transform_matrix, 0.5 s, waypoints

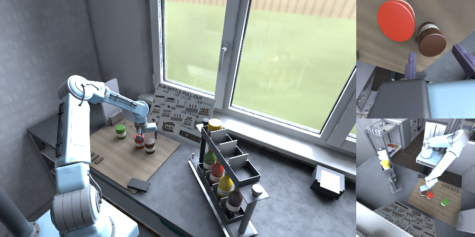R 559 191 114, 0 0 -100, 71 -71 0, 67. Base. Camera -81 -438 886, 69 43 -58, 54 -84 1
matrix: 0.707 0.707 0.002 0.559 0.707 -0.707 0.002 0.191 0.002 0.000 -1.000 0.114; gripper: 0.067
base: 0.000 0.000 0.000

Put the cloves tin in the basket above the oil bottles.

matrix: 0.706 0.708 -0.001 0.563 0.708 -0.706 0.000 0.186 0.000 0.000 -1.000 0.076; gripper: 0.071
